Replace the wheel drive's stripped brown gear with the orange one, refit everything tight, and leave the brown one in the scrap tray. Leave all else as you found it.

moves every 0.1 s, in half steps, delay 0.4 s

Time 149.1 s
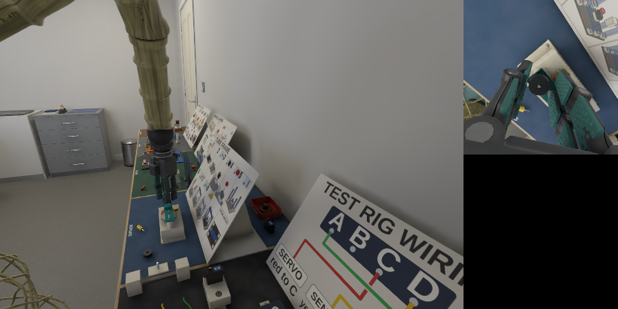C520 R444604433500600500585500447034e453447365

R500500500500392500500e522530473
R500500500500394500500
R499500502500394500500e516526476
R497500501499396502500
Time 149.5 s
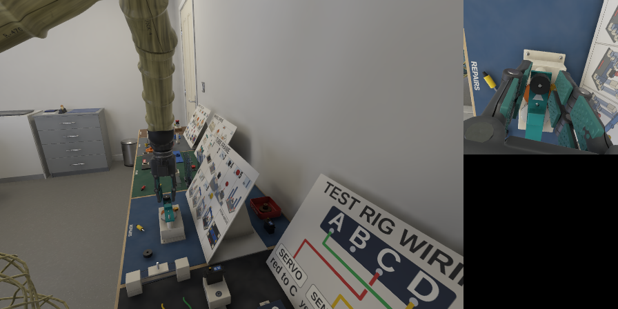C520 R444604433500600500597500524034e461455357

R497500501501396503500e516524478
R500498500502398501500e513518479
R500500500500398500500e511518483
R500500500500398500500
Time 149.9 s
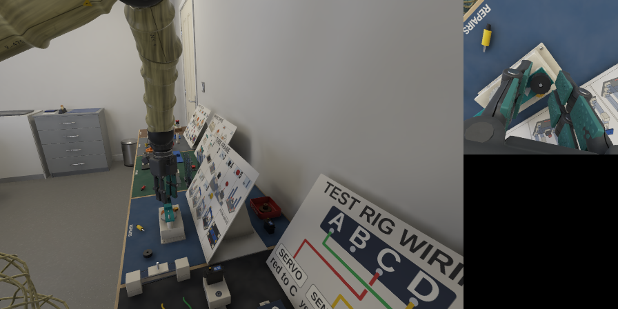C520 R444604433500600500559500581034e465460352

R499500502500398500500e511520485
R499500502500400500500
R500500500499398502500e510518487
R499500502501398503500
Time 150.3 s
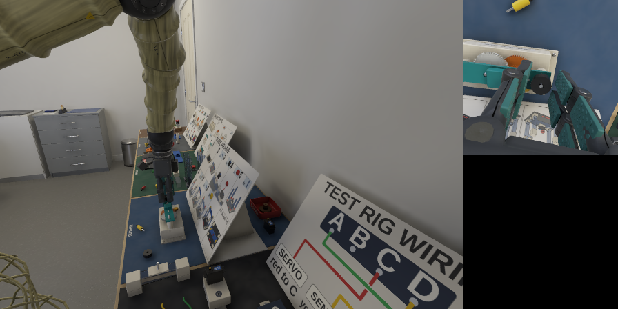C520 R444604433500600500476500597034e467465348

R498500499502410501500e507514488
R498500499500448500500
hold
hold
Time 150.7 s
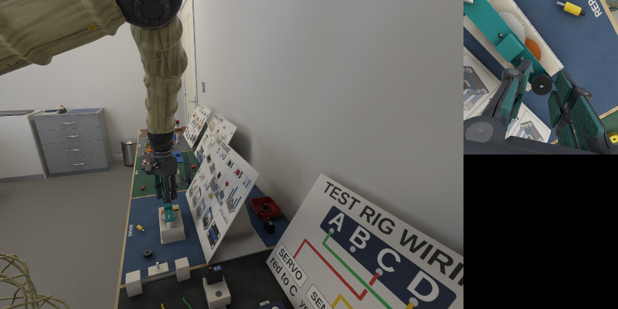C520 R444604433500600500415500553034e469469345

R500498500500500500479
R500498500
hold
hold
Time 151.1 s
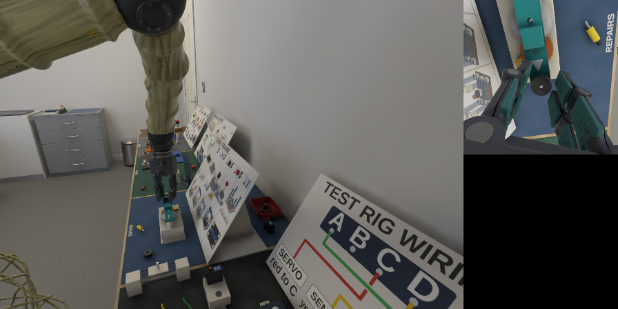C520 R444604433500600500401500514034e470471344

R500500500500514500500
R500500500500554500500e496494505
R500500500500588500500e494490508
R500500500499602497500e494486510
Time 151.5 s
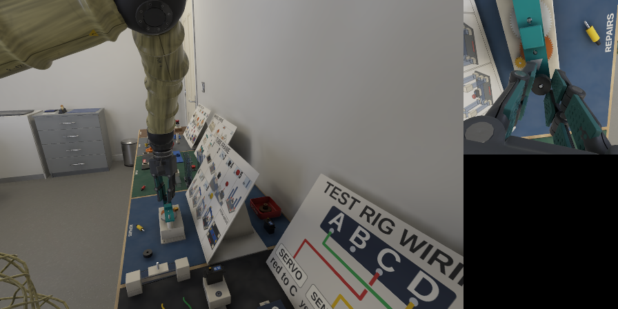C520 R444604433500600500401500514022e470471344

R500500500499606497500
R500500500498606499500e490482513
R500500500498604499500
R500500500498604499500e489480517
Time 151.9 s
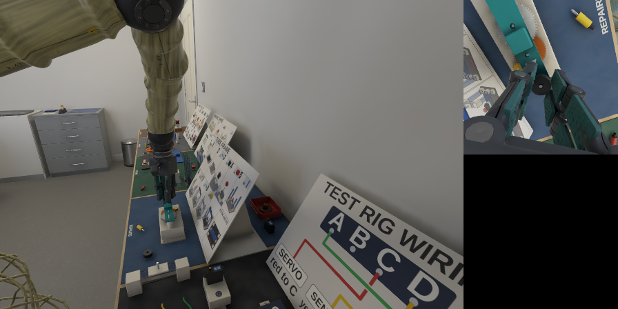C520 R444604433500600500412500548022e470469344

R500500500499606497500e490482518
R500500500498606499500
R500500500498606499500e486478522
R500500500498606499500
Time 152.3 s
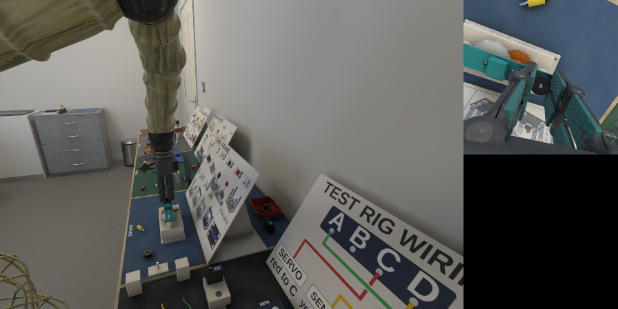C520 R444604433499600500471499596022e468465347

R501500498498604499500e481474525
R501500498498606499500e481476525
R501500498498606499500
R501500498498606499500e475470533
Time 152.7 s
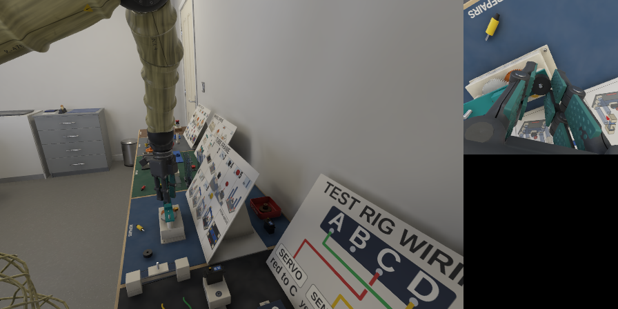C520 R444604433500600501548499588022e465461351

R501500498496606498500
R501500498496604498500e471470538
R501500498498606499500
R501500498498606499500e461464547
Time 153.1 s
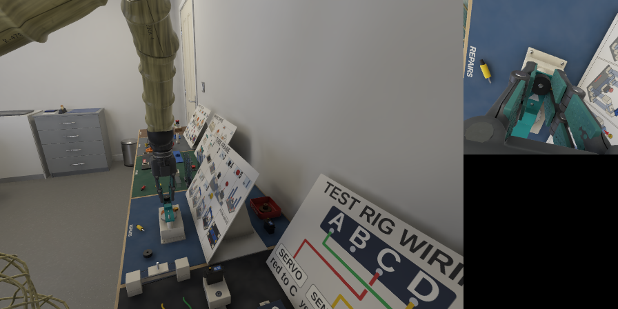C520 R444604433500600501593500537022e461455356

R502500496496606498500e457464551
R502500496496606498500e453464554
R502500496497606497500e450466557
R502500496497606497500
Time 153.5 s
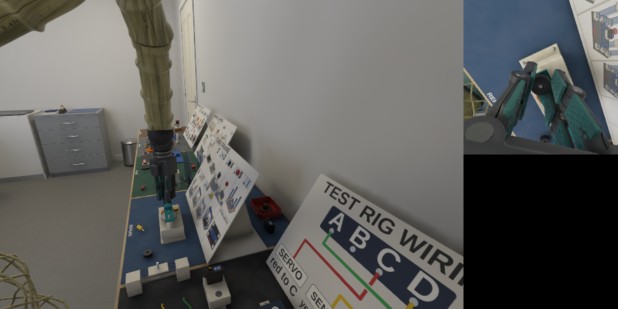C520 R444604433499600501588501452022e455449363

R502500496496606498500
R502500496496606498500
R502500496496606498500e446480557
R502500494496606498500
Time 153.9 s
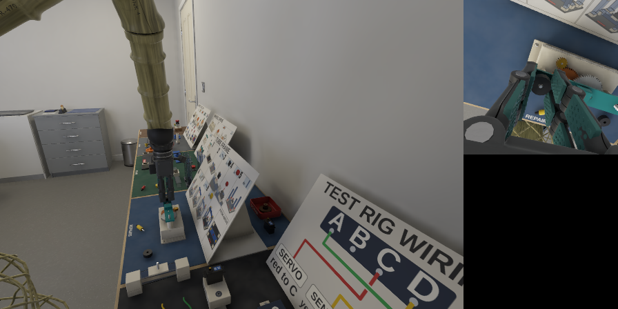C520 R444604433499600501527501404022e446441373

R504500495496606498500
R504500495496606498500e452490547
R504500495496602498500
R504500495496588498500
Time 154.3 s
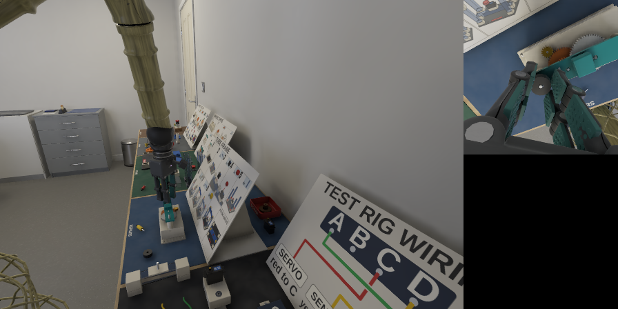C520 R444604433499600501450501413022e435436385

R504500495496576498500e456496542
R504500495496570498500e450498546
R504500495496562498500e450498546
R504500495499536497500
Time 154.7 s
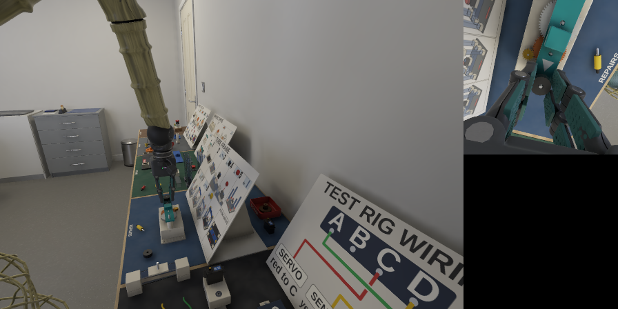C520 R444604433499600501404500473022e426434394

R504500495499514497500
hold
hold
R504500495498524499500e475502522
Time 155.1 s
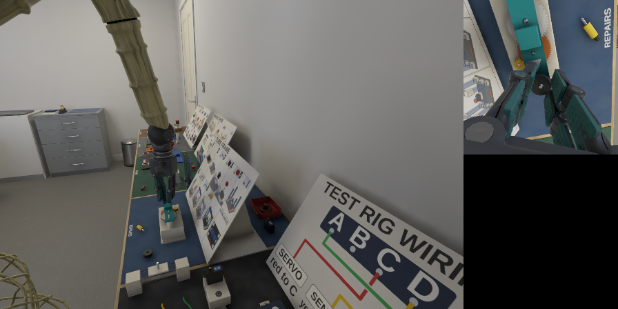C520 R444604433499600500403499524022e418433402

R504500495498544499500
R504500495497534497500
hold
R504500495498504499500
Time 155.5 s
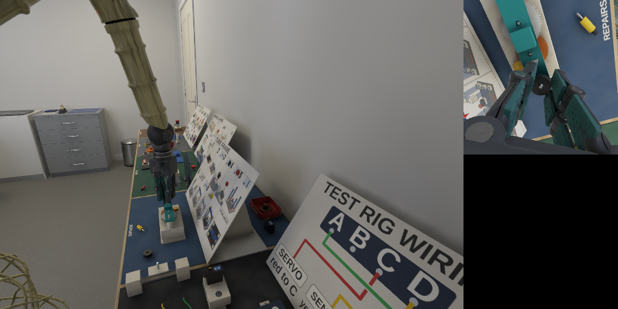C520 R444604433499600501404499529022e416433403

hold
hold
R504500495498524499500e480502517
R504500495498544499500
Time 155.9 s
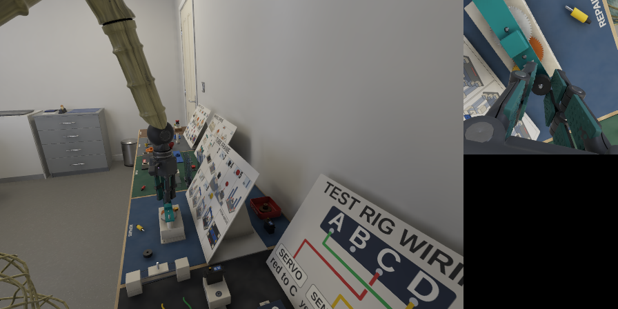C520 R444604433500600500412500548022e412433406

R504500495499536497500
hold
hold
R504500495498502499518
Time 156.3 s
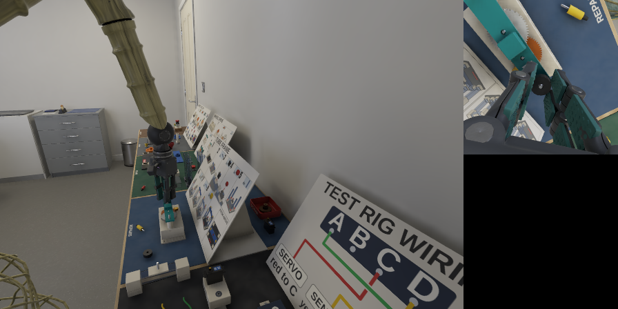C520 R444604433499600501418499557022e411433407

hold
hold
hold
R497498501
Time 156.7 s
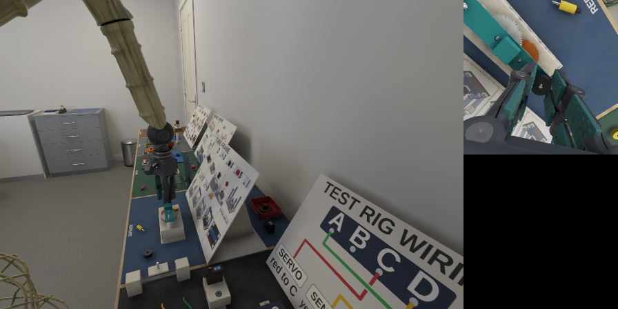C520 R444604433500600501424499565022e409433409

R497484501
R500468496500494500506
R498464473500458500500
R495474450500420500500
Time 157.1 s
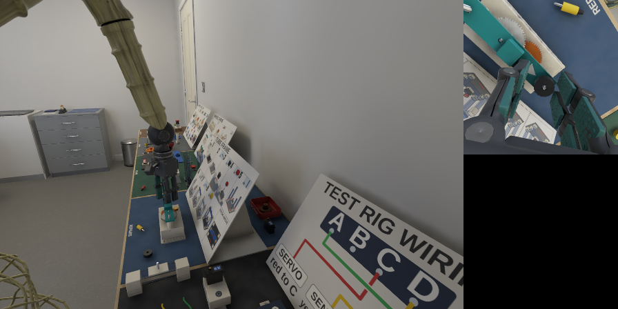C520 R444604433500600500424500565040e409433409

R496488431501400503500
R498498421501398503500
R496502416499396502500
R492504414499398502500
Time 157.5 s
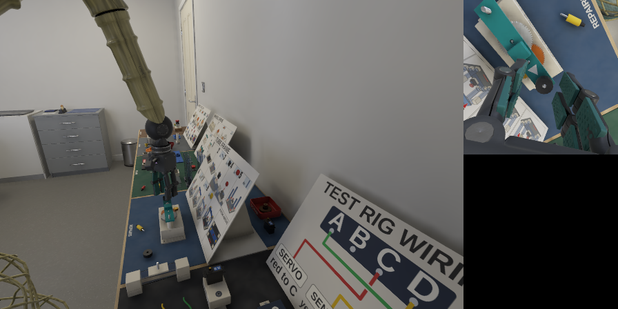C520 R444598429500600500412501548046e407429406

R493508414500398500500
R496512416500398500500
R497518420499396502500
R495522429499398502500
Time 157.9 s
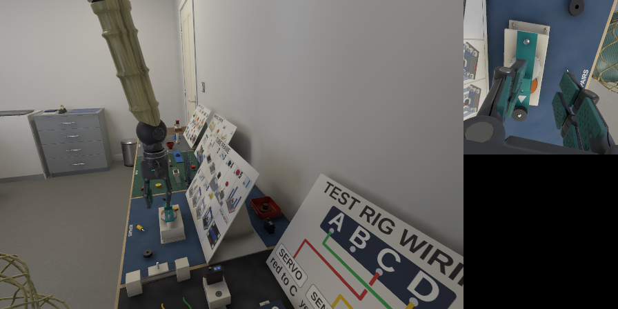C520 R443598412500600500404500473046e418424390

R496530438500398500500
R496538446500400500500
R496546464498410499500
R500544480498426499500
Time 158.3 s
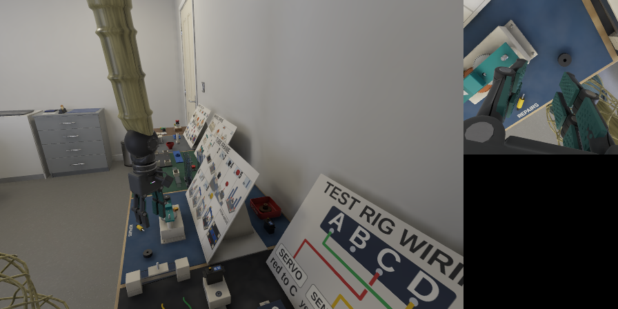C520 R442601394500600501450500413046e428424378

R499528493498456499500e498528545
Re495510522
Re495500507
Re497500501
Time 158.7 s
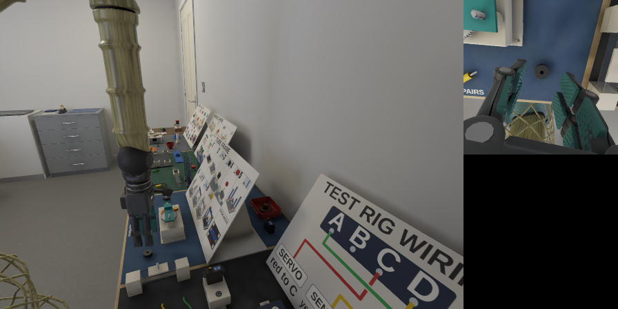C520 R441610384500600500519500402046e433431380

Re499500502
Re499500502
R500500500
hold
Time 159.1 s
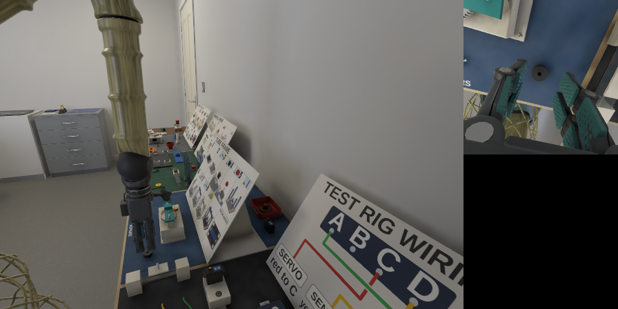C520 R441612383500600500531500405046e433434386

R500502500500500500494e500504504
R498520499e498522532
R498540499e496544557
R497546501e498552562
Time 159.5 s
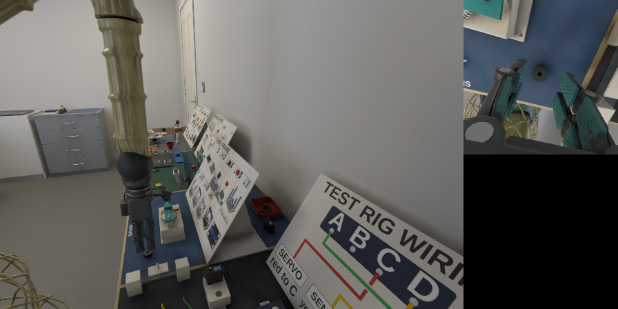C520 R441613383500600500531500405046e433434386

R497540501e498546551
R500522500e498526532
Re497510512
hold
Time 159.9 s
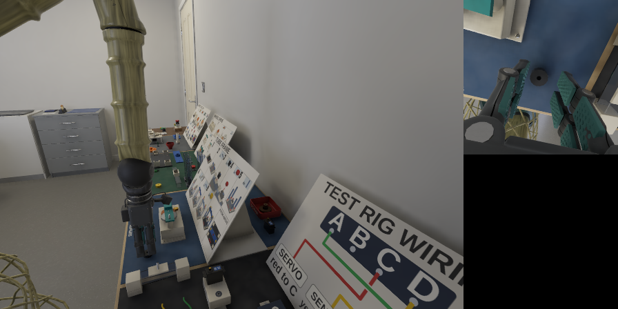C520 R441618383500600500531500405040e433439392

R498500499500500500473
hold
hold
hold
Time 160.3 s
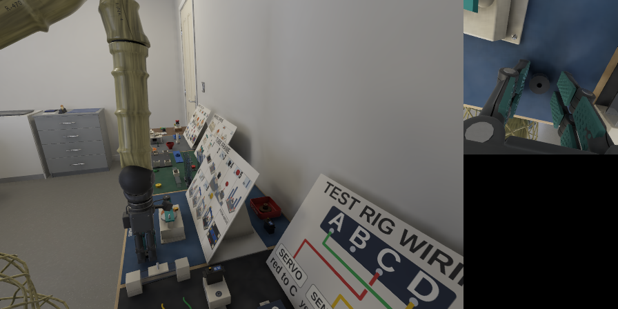C520 R441622383500600500531500405040e433445399

hold
hold
hold
hold
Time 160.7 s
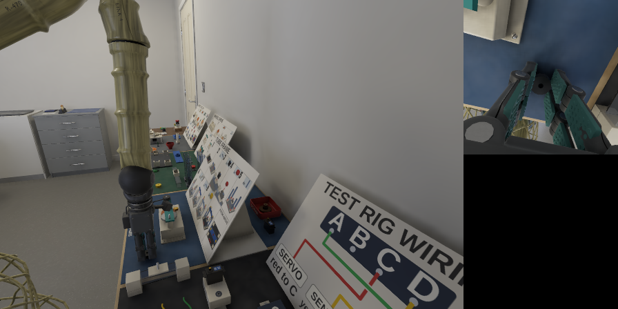C520 R441622383500600500531500405022e433445399

R500480500
R500462500500494500500
R500456500502460501500
R500462500502422501500
R502466505499406502500e483466478
R501468507497408501500e493466465
R502474505500426500500e516472442
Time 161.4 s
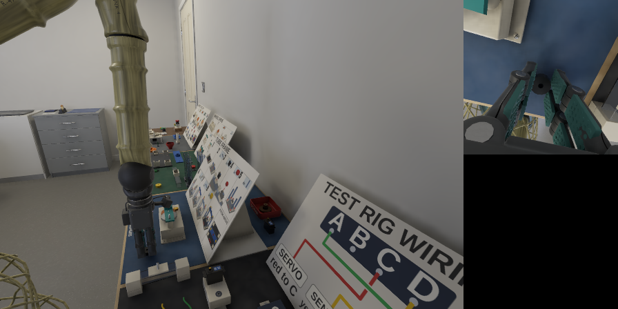C520 R441619383500600500532500405022e432441395

R503484503502448501500e545482408
R503488503502458501500e556492391
R504488506500460500500e550496397
R501486507500456500500
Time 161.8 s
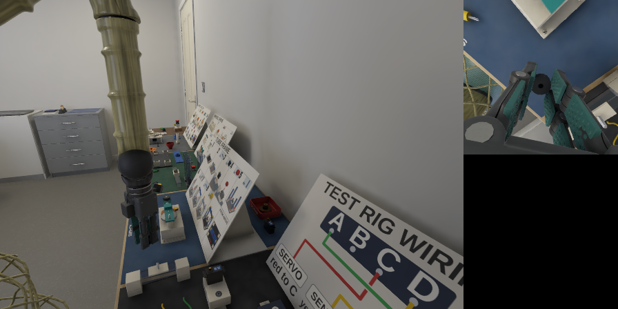C520 R441611384500600499582500443022e429433389

R502482510499440502500
R505478513499424502500
R507478514502418501500
R509480515502414501500e526512422
